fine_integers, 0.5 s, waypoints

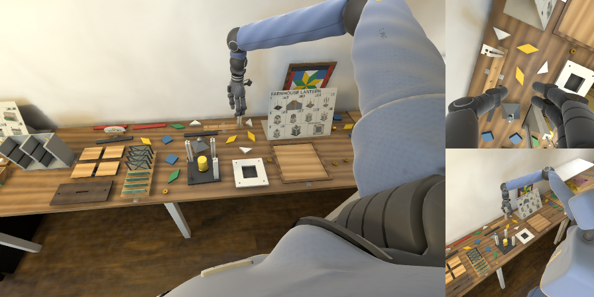R 847 -433 239, -2 1 -100, -100 0 2, 45, tips 0 -34 177, 15 33 178, -15 34 178. Base. Camera 128 -40 894, 58 -26 -77, -40 -91 0
84733,-43274,23904,22106,-22208,-365,4536,0,-3443,17661,1517,3330,17808,-1517,3354,17770,0,0,0

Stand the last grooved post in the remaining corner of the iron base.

93104,-51160,22134,21875,-22480,19,4561,0,-3414,17663,1517,3303,17804,-1517,3421,17773,2,3,4
